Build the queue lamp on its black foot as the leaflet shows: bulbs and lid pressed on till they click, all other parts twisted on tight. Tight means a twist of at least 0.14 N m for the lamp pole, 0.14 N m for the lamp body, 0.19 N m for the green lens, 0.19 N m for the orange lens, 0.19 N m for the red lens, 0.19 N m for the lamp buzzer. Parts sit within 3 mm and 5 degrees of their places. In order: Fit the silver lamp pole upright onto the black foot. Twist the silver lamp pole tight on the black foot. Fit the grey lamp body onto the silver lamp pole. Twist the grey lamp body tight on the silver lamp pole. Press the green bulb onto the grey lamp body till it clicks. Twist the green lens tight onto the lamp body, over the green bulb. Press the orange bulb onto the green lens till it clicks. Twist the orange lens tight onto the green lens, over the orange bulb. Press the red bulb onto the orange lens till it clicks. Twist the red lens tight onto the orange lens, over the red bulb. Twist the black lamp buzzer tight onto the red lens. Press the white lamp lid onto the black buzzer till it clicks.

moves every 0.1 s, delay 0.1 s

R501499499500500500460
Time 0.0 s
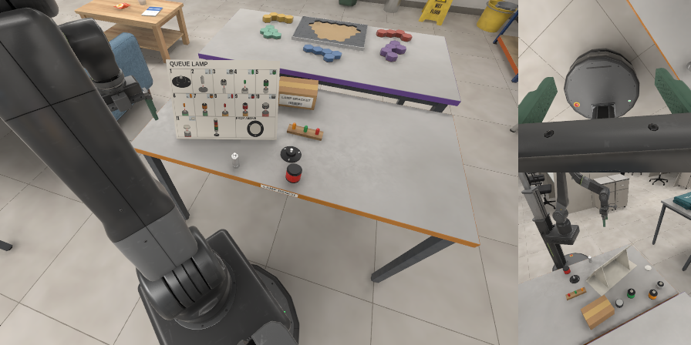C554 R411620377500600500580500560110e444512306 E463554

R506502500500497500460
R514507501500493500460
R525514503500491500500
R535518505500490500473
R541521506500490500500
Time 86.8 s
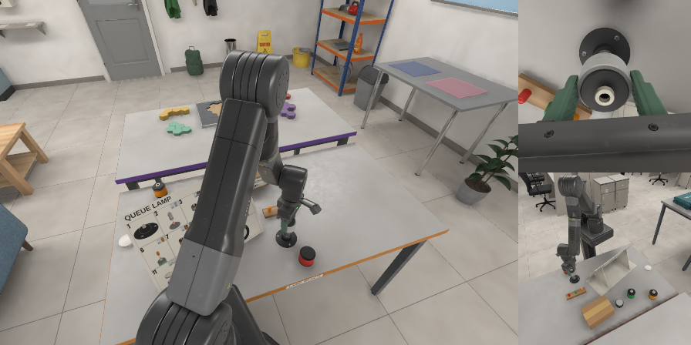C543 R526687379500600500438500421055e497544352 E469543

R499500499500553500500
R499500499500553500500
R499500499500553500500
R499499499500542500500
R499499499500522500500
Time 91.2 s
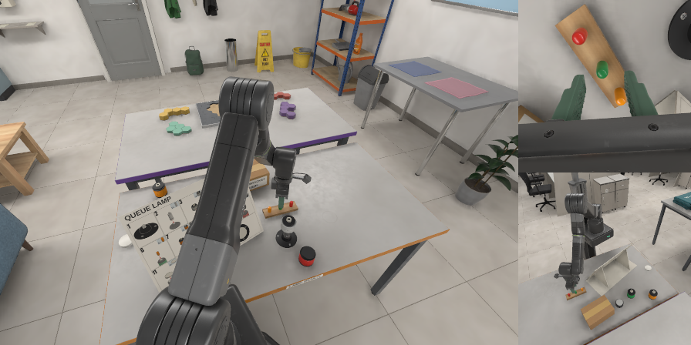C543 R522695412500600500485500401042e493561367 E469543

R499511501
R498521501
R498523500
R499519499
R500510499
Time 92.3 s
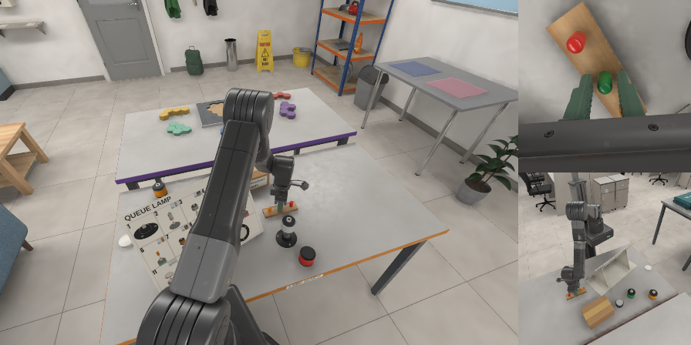C543 R522705413500600499485499401026e493568371 E469543

hold
hold
hold
hold
R500491499501493500500
R500481498501485500500
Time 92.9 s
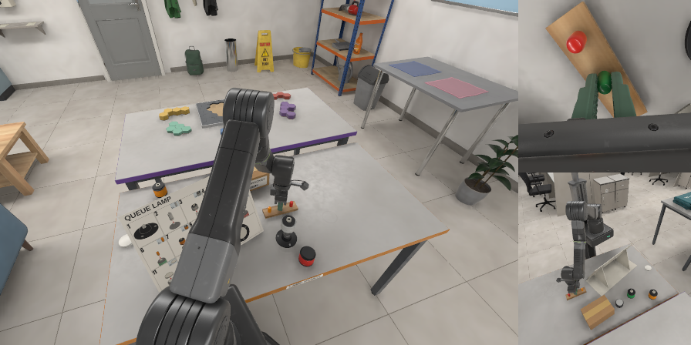C543 R522705413500600499486499401014e493568371 E469543

R502470496500483500500
R503463494500483500500
R504459491500483500500
R504458486500483500500
R504460479499482500500
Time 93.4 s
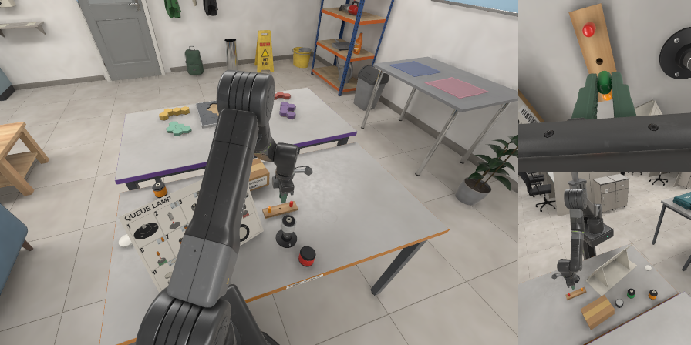C543 R523687410500600500518500402014e492556364 E469543

R503463472499482500500
R502469466500483500500
R502474462500483500500
R502481460500483500500
R502487459500483500500
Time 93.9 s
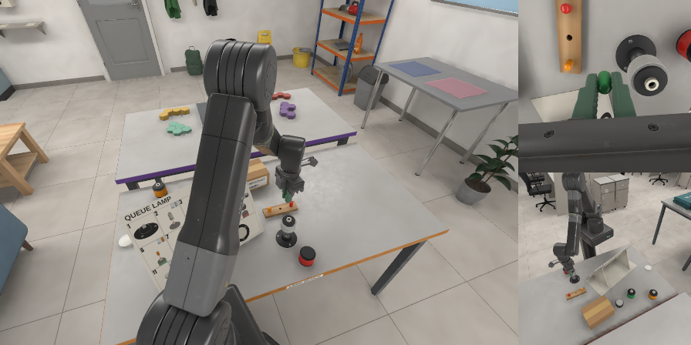C543 R525670394500600500549500413014e492539349 E469543

R501495464499483500500
R501502471499483500500
R501508482500483500500
R500510491500484500500
R499507496500490500500
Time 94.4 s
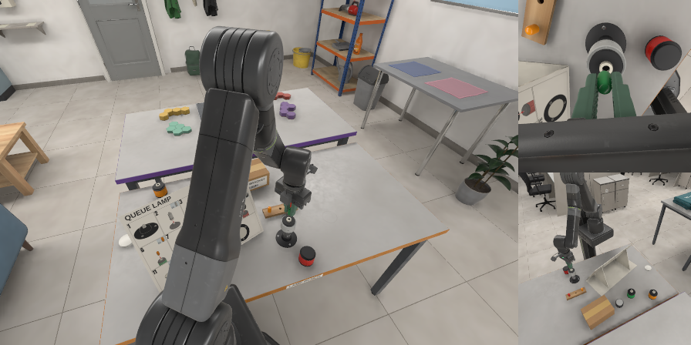C543 R526670379500600500574500433014e493533341 E469543

hold
hold
hold
R499505499
R499511499
R499510499
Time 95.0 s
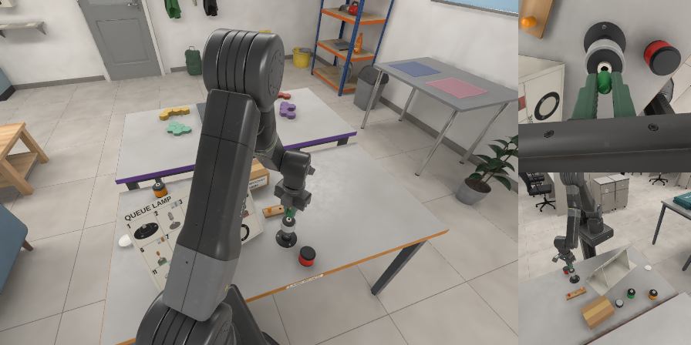C543 R525672379500600500578500438014e494534343 E469543

R500506500
R500504499
R499504499
hold
hold
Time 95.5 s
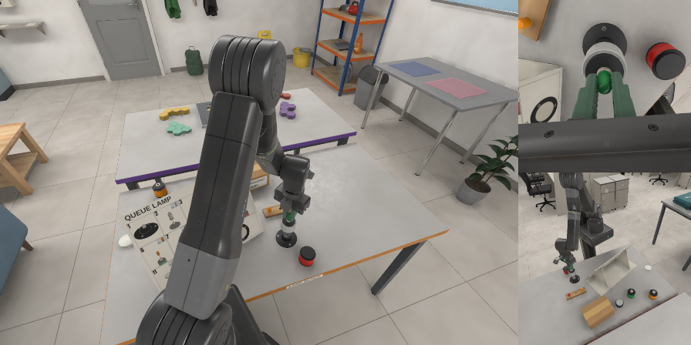C543 R525676379500600500578500437014e495537345 E469543

hold
R500505499
R500510499
R499512499
R499514499
R499515499
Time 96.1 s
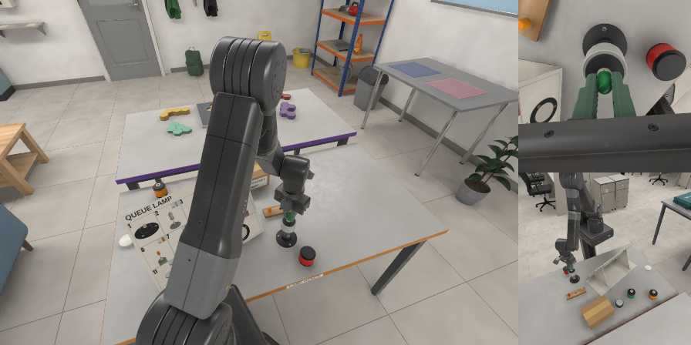C543 R526677380500600501578500438014e495537347 E469543

R499513499499500500500
hold
hold
R499507499
R499502499
R499500499
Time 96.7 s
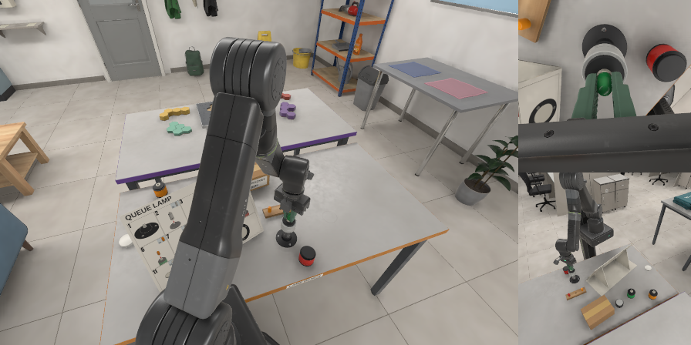C543 R526677379500600500578500438014e495538347 E469543

R499498499
hold
hold
R499497499500500500520
hold
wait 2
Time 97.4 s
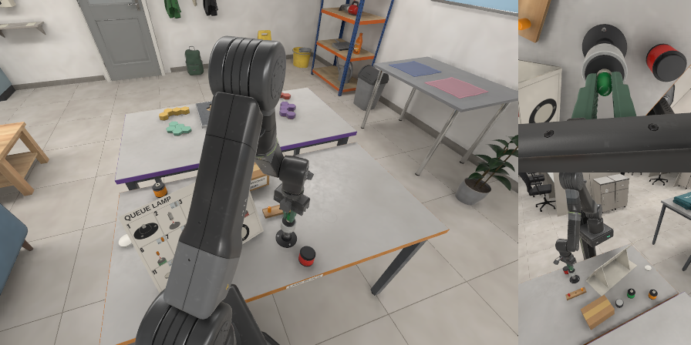C543 R525677379501600500578500438014e494537346 E469543

hold
hold
hold
hold
R500489499500498500500
R499476499500495500540
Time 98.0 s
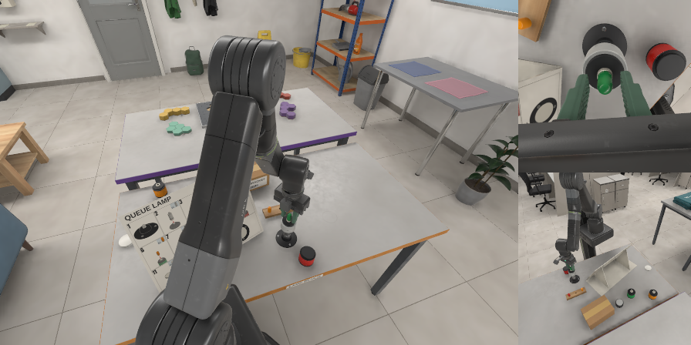C543 R525676379500600500578500438034e494537346 E469543

R495463501500494500540
R489455504500494500540
R481453509500494500540
R473456514500495500540
R467462518499495500534
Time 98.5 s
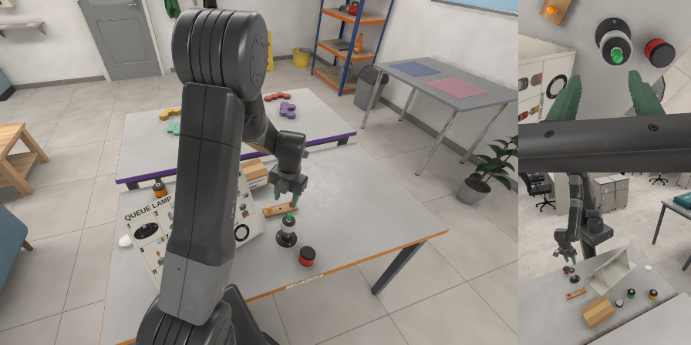C543 R520655382500600500585500447062e487527334 E469543

R463466520500494500500
R460470521500494501500
R458473522500495501500
R457478523500495500500
R455481524500494500500
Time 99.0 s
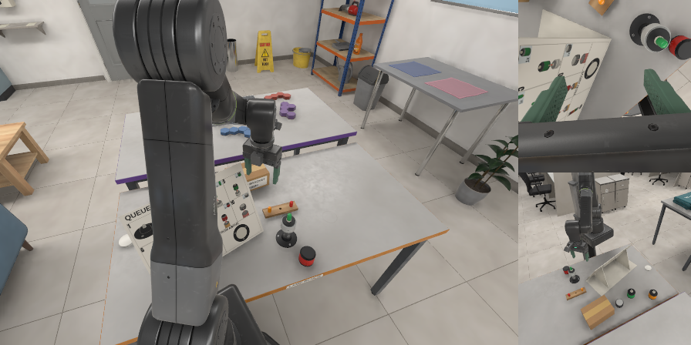C543 R499638394500600500589500455085e475521326 E469543

R454485525500494501500
R454489525500495501500
R453494524500495500500
R452498524501494500500
R452504524501494501500
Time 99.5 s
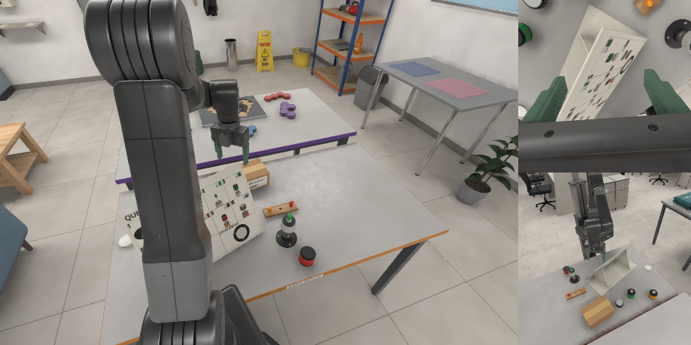C543 R474632408501600499594499465085e465523330 E469543

R453509523500494501500
R455516522500495500500
R456522521501495500500
R459528519501494501500
R462532516500494501500
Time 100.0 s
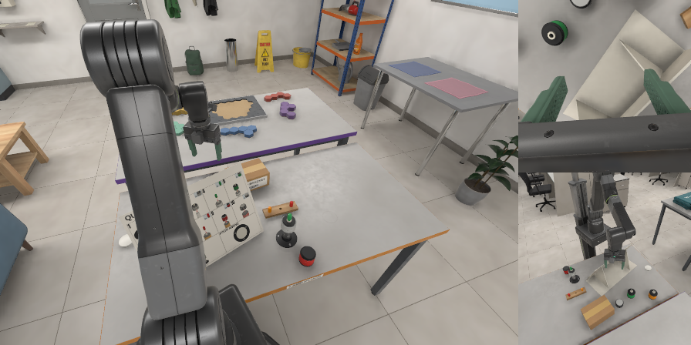C543 R450641420501600500597499475085e454531341 E469543

R466537514500494500500
R469541513501495500500
R472544510501495501500
R474545509501494501500
R477546508500494500500
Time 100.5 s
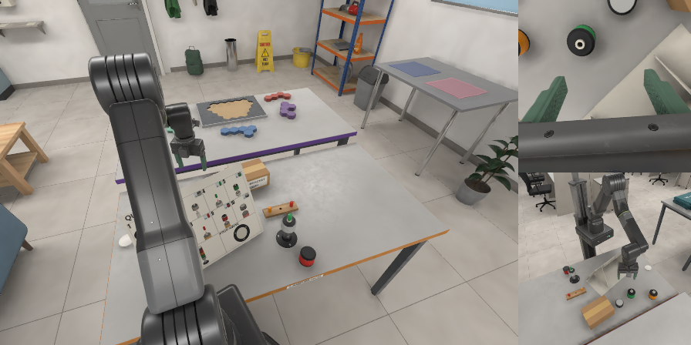C543 R433663428500600500599500485085e442545354 E469543

R479547506500495500500
R484544505501495500500
R488538503501494500500
R493528501500494501500
R496520500500495501500
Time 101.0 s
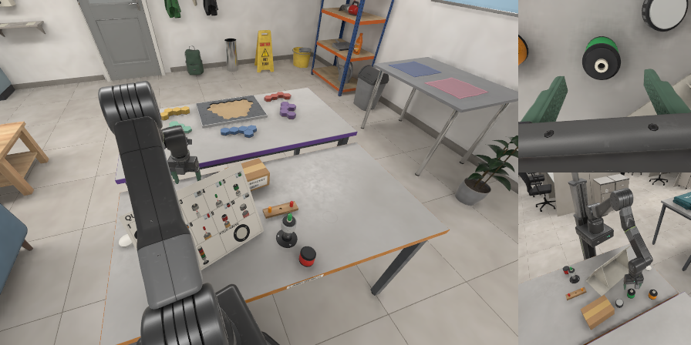C543 R423686431501600500600499496085e434562364 E469543

R499510500501497500500
hold
hold
hold
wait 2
R500512499
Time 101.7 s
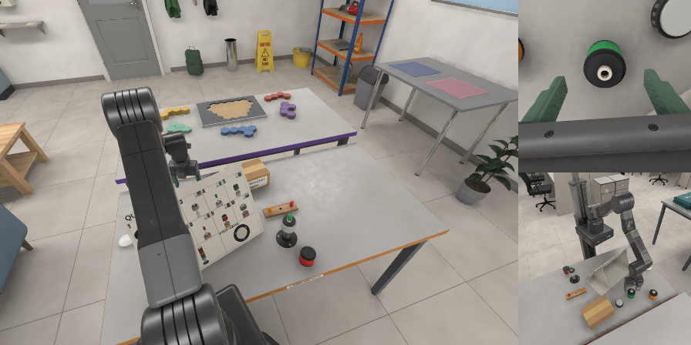C543 R423690431500600500600500500085e432566366 E469543

R500524498500500500496
R500528498
R500524499
R500520499500500500496
R500515499
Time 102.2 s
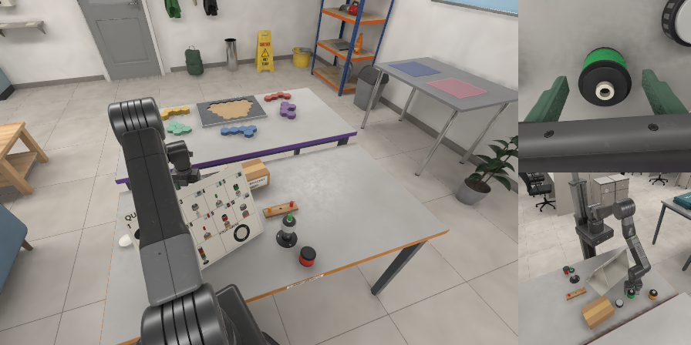C543 R423702431500600500600500500077e431573369 E469543

R500508499500500500496
hold
R500499499501500500496
hold
R500499499500500500496
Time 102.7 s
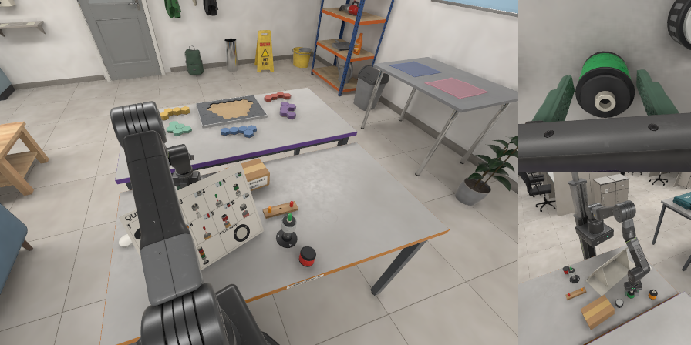C543 R423706431501600500600499500069e430576371 E469543

R500499500
R500499500500500500496
hold
R500499499500500500496
hold
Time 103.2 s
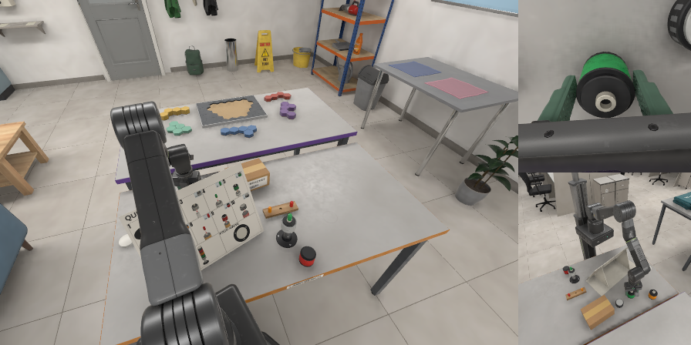C543 R423705431501600500600499500057e430577371 E469543

R500499499500500500496
hold
R500499499500500500496
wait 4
R501488499500499500500
R501474499500497501500
R503459498501496501500
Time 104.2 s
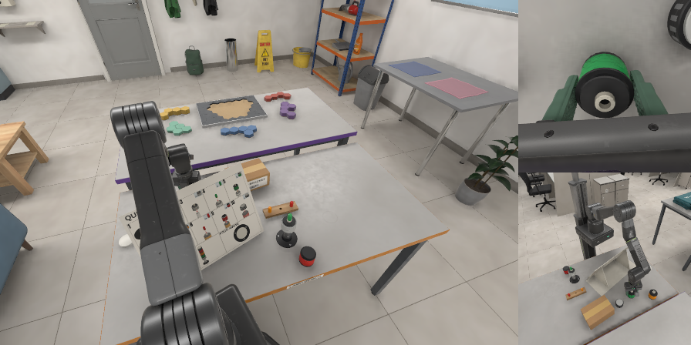C543 R423704431501600500600499501055e430575370 E469543

R506450497500496500500
R509446496500497499500
R513446495500497500500
R517447493500496500500
R521448492499496500500
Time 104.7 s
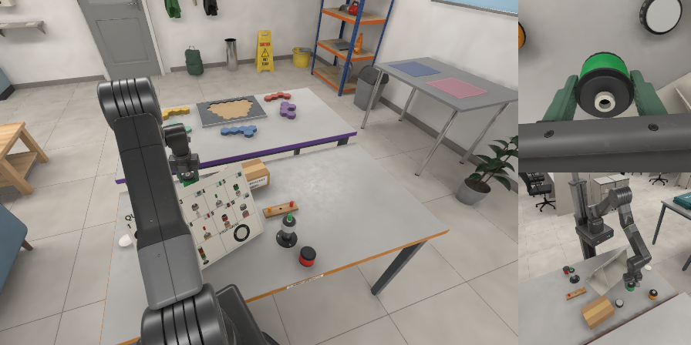C543 R427678430500600501600500507055e436557362 E469543

R524450491499497500500
R527452489500497500500
R530454488500496499500
R532456486500496499500
R534459485500497500500
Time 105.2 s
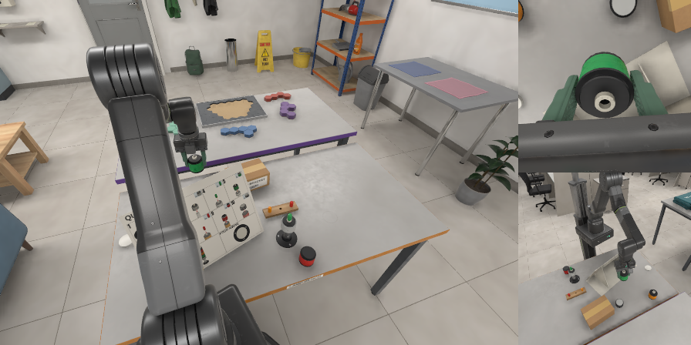C543 R440652425500600500599500514055e447539349 E469543

R536462483500497500500
R540466481499497500500
R542470479499496499500
R545478476500496499500
R547485474500497500500
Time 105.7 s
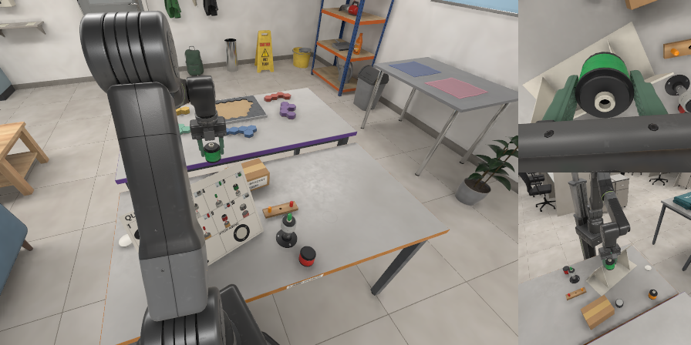C543 R460633416500600500598500521055e458527336 E469543

R548494474500497500500
R548501473500496499500
R547509473500496499500
R545514473500497500500
R544519473500497500500
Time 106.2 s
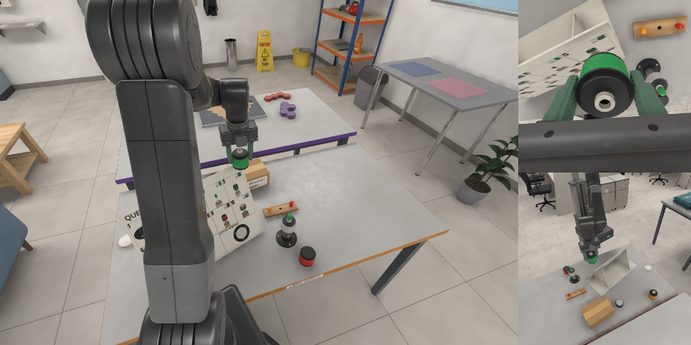C543 R486631402500600500596500527055e469521327 E469543

R543522474500497499500
R542526475500497499500
R541528475500496499500
R539530476500496500500
R537531478500497500500
